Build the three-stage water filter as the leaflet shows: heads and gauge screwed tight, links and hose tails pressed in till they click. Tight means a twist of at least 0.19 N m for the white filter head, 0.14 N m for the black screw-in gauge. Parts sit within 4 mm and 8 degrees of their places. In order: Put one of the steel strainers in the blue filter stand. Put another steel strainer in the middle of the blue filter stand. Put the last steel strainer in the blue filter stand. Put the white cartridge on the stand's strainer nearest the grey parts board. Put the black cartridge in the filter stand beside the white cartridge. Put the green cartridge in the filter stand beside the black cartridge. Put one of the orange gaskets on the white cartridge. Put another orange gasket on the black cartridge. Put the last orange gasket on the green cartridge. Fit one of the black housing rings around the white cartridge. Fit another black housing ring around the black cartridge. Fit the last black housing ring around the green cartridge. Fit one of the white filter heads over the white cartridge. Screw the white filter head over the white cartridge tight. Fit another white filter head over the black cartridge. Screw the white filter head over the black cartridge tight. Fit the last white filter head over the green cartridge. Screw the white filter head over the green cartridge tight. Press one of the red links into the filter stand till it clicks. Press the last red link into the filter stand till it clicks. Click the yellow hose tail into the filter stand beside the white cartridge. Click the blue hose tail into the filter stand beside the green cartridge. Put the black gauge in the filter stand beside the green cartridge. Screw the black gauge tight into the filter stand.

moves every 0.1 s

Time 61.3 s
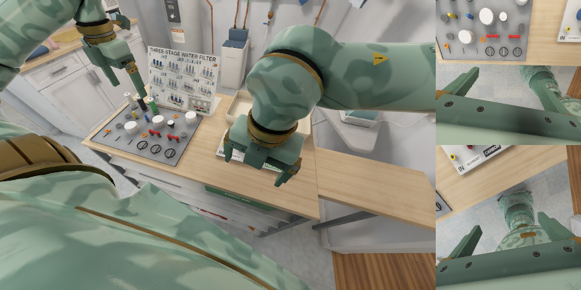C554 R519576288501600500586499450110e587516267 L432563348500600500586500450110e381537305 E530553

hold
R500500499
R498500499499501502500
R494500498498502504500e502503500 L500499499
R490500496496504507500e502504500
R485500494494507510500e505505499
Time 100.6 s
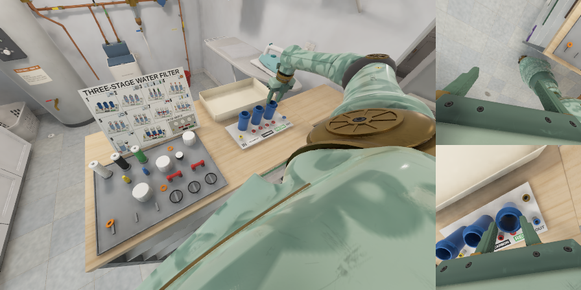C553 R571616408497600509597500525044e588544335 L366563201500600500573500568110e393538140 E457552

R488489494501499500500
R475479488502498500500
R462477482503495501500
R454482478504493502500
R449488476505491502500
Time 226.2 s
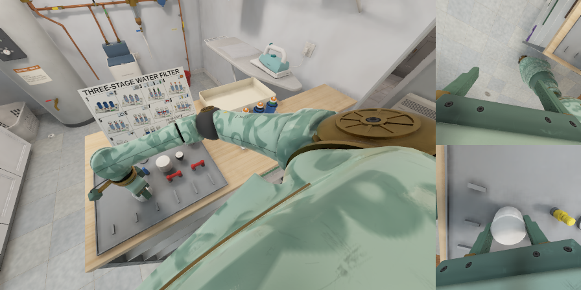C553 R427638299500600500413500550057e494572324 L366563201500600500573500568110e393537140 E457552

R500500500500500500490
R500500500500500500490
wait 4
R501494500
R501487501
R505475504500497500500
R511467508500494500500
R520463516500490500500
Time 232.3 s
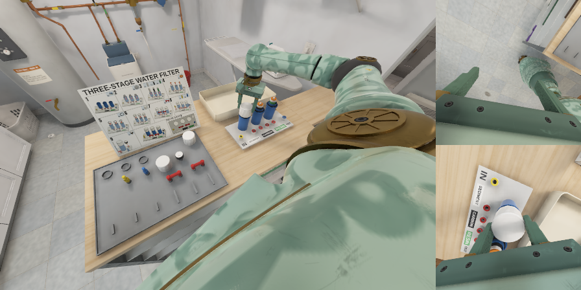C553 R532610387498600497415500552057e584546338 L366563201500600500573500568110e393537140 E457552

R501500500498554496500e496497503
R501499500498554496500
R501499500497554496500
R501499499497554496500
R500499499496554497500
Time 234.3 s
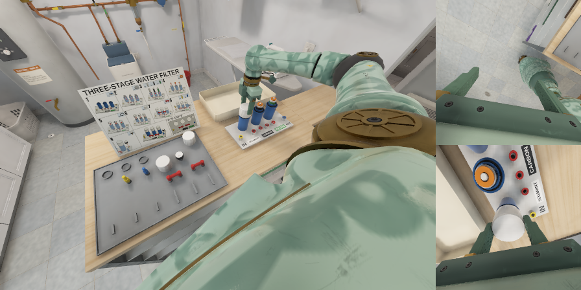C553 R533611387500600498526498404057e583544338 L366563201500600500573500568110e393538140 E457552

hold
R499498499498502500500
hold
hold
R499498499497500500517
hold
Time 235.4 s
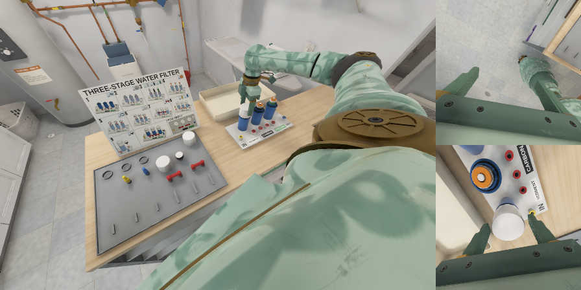C553 R532611387500600496534496406074e583544339 L366563201500600500573500568110e393538140 E457552

R500500500500448502500
R500499499500446502500
R501499499500446502500
R501500500500446502500
R500500500500446502500
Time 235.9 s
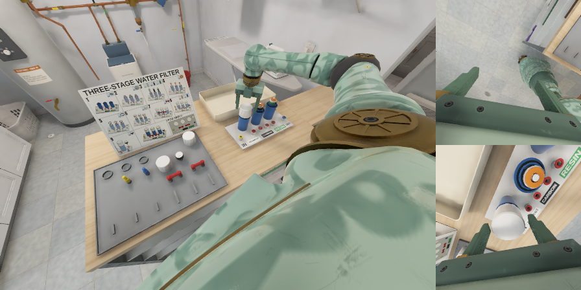C553 R533611387501600495597498476074e583545339 L366563201500600500573500568110e393538140 E457552

R500500500500446503500
R500500500500445502500
R501499500500446502500e500499500
R500500499500446502500
R500499500501446503500
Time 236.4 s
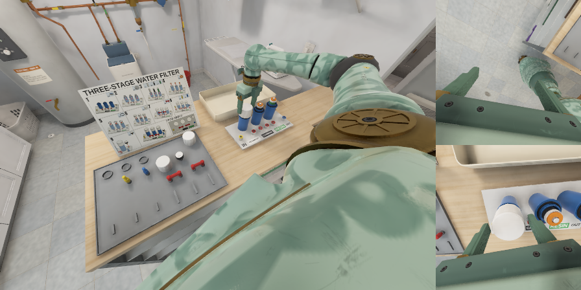C553 R533611387501600495573503568074e583546338 L366563201500600500573500568110e393538140 E457552

R500500500500446503500
R501499500500446502500
R500500500501446502500
R500500500501446502500
R501500499500446502500
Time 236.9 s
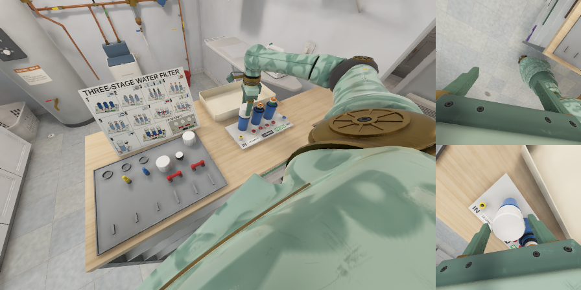C553 R532611387500600495483505598074e583547338 L366563201500600500573500568110e393538140 E457552

R501499499500446502500
R500499500500446503500
R500500500501446503500e500498501
R500500500501446502500
R500499500501446502500
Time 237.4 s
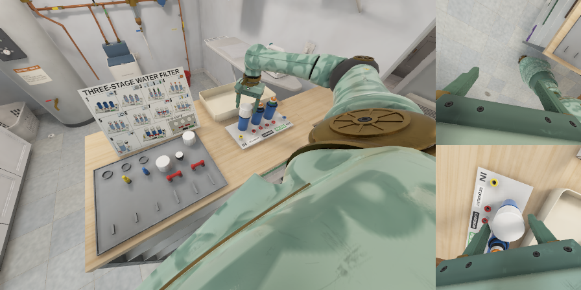C553 R532610387500600496408502539074e583546338 L366563201500600500573500568110e393537140 E457552

R501500500500446502500
R501500500500446503500
R500500500500446503500
R500499500501446502500
R500500499501446502500
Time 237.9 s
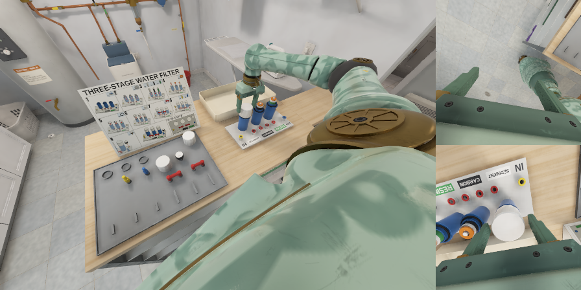C553 R533610387501600495417498444074e583548338 L366563201500600500573500568110e393537140 E457552

R500499500500449502500
R501500500500468501500
R500500500500488501500
hold
R500499499500500500460
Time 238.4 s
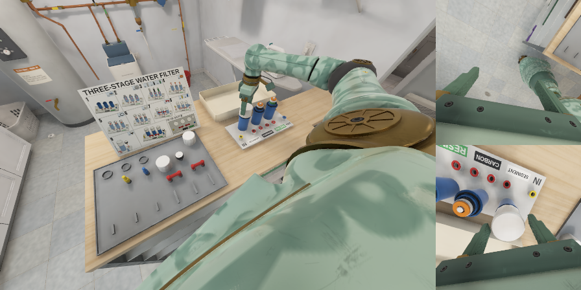C553 R532610387500600495453496412074e583548338 L366563201500600500573500568110e393537140 E457552

R500499500500500500460
R500500500500500500460
R500499499500500500490
R500499500500504500490
R500499500500523499490
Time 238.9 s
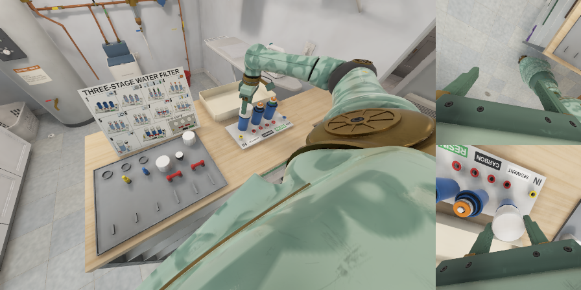C553 R533610387501600496452496413058e583548338 L366563201500600500573500568110e393537140 E457552

R500499500500543498500
R500499500500552498500
R500499500500554497500
R500499500500554497500
R500499500500554496500
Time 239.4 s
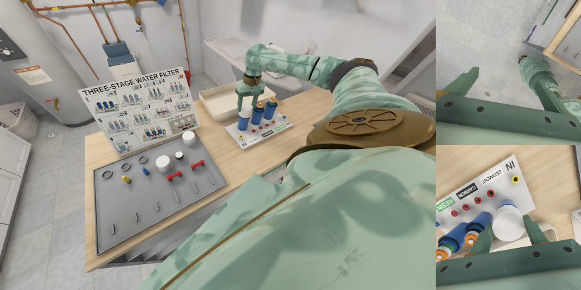C553 R532610387499600495401498483058e583547338 L366563201500600500573500568110e393537140 E457552

R500499500499555496500
R500499499499555496500e498496502
R500499499499554496500
R500499499498554496500
R500499499497554495500
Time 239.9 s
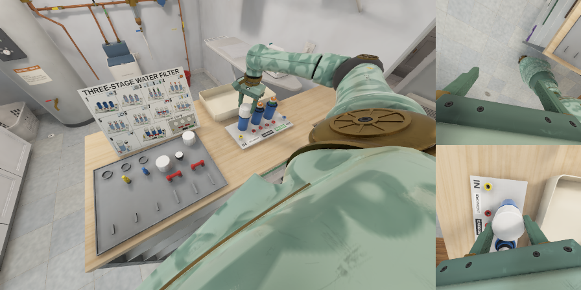C553 R532610387498600497432500574057e584545337 L366563201500600500573500568110e393537140 E457552

R500499499497555495500
R500499499496555496500
R500499499496555497500
R500499499496554497500
R500499499496554498500
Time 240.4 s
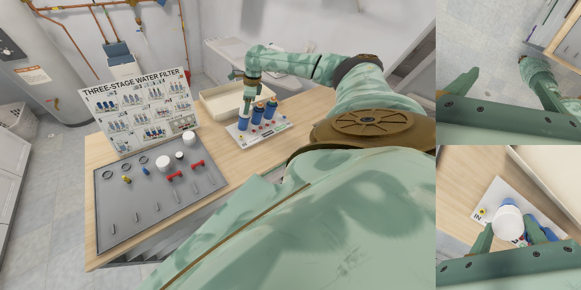C553 R533610387501600499525501597057e584545338 L366563201500600500573500568110e393537140 E457552

R500499499496555499500
R500499499497555499500
R500499499497554499500
R499499499498554499500
R499499499499554499500
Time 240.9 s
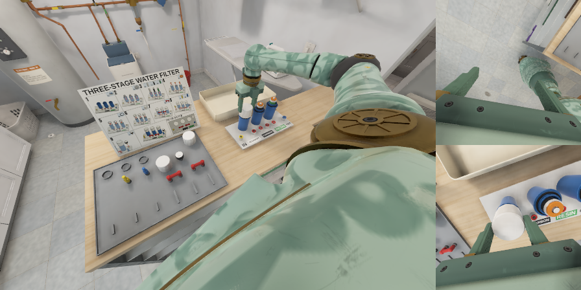C553 R533611387501600496595500531057e583545338 L366563201500600500573500568110e393537140 E457552

R500498499499555498500
R500498499499555497500
R500498499499554497500
R500498499499554496500
R500498499498554496500e496496503
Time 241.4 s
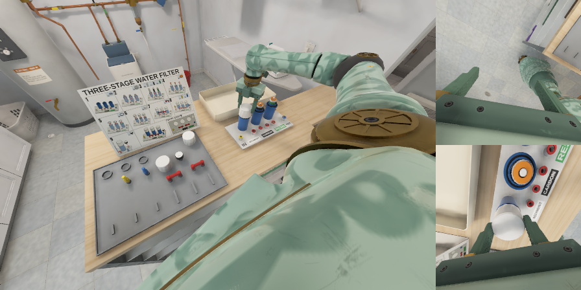C553 R532611387498600497577500437057e584545338 L366563201500600500573500568110e393537140 E457552

R500498499497555495500
R500498499497551495500
R500498499497532497500
R500498499497512498500
hold
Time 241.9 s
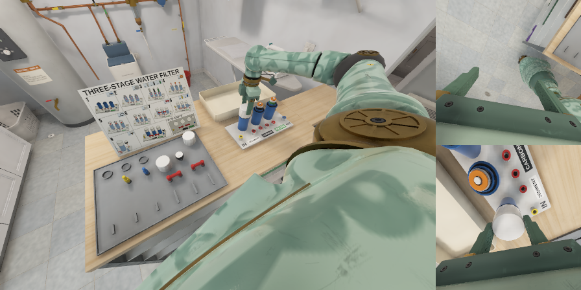C553 R533611387500600498519498402057e583544338 L366563201500600500573500568110e393537140 E457552

hold
R500498499497500499516
hold
hold
R500500499498499500500
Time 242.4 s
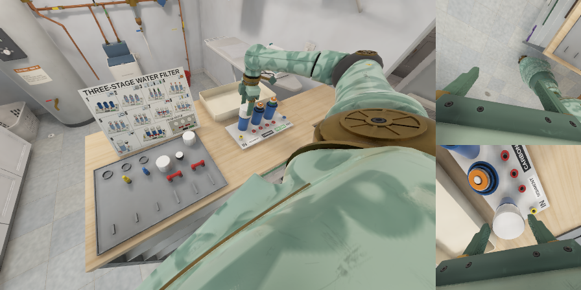C553 R533610387501600496519496402073e583544339 L366563201500600500573500568110e393537140 E457552

R500500499499496500500
R500500499500478501500
R500500500500458502500
R501500500500447502500
R501500500500445502500
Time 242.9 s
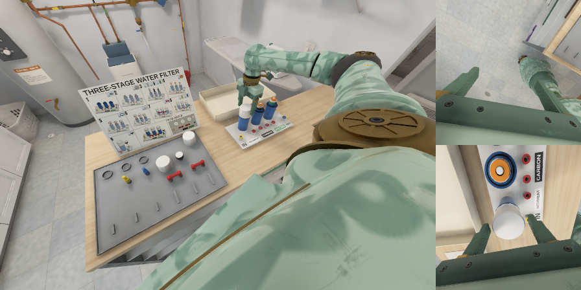C553 R532611387500600496565496424073e583544339 L366563201500600500573500568110e393538140 E457552

R500500499500445502500
R500499499500446502500
R500499500500446502500
R501499500500446502500
R501500500500446502500
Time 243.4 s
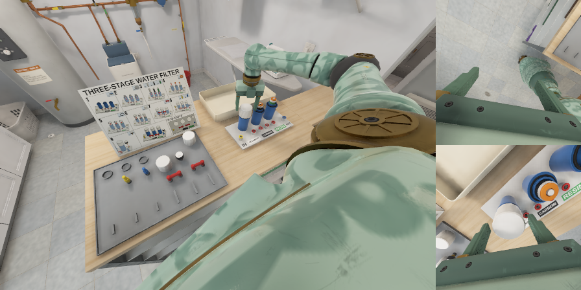C553 R533610387501600495599500513073e583545339 L366563201500600500573500568110e393537140 E457552

R500500500500446503500
R500500500500445503500
R500500500501445502500
R500500499501446502500
R500499499500446502500
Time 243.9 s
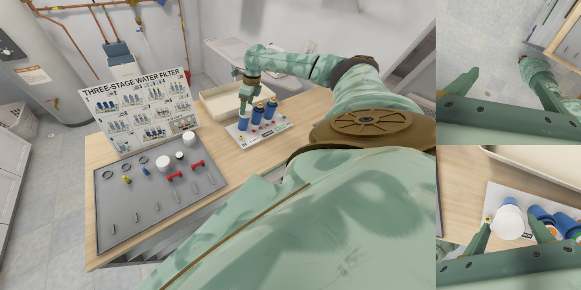C553 R532611387500600496543504590073e583546338 L366563201500600500573500568110e393537140 E457552

R501499500500446502500e499499501
R501500500500446502500
R501500500501446503500
R500500500500445503500
R500499500500445502500
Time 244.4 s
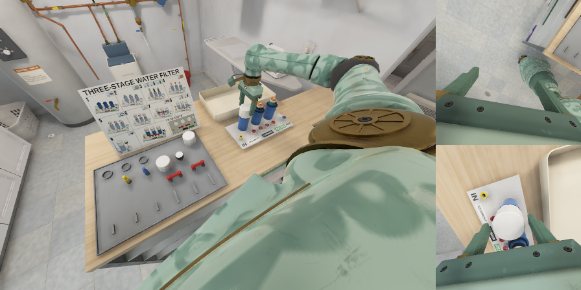C553 R533611387500600495447504585073e583547338 L366563201500600500573500568110e393537140 E457552

R500500500501446502500
R500499500501446503500
R501499500500446502500
R500499500500446502500
R500501499500446502500e500499500
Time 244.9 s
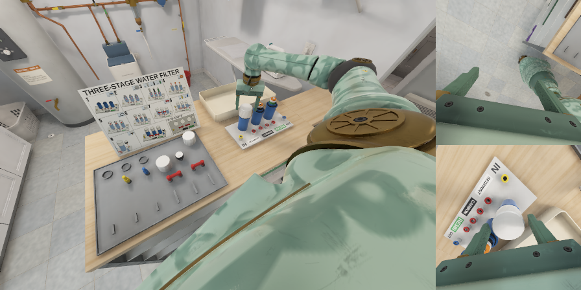C553 R533610387501600495400501502073e582548338 L366563201500600500573500568110e393537140 E457552

R500500500501445503500
R501499500501445503500
R501499500500446502500
R500500500500450502500
R500500500500468502500
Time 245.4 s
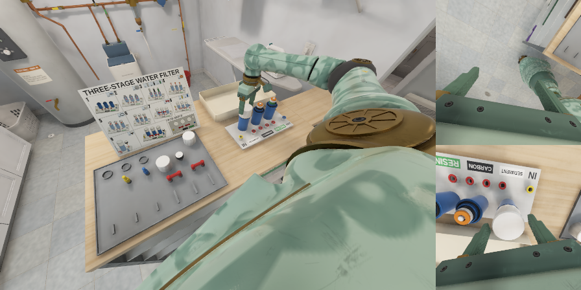C553 R533610387501600495443497418073e583548338 L366563201500600500573500568110e393537140 E457552

R500500499500488501500
R500499499500498500500
R500499500500500500460
R500500500500500500460
R500500500500500500460
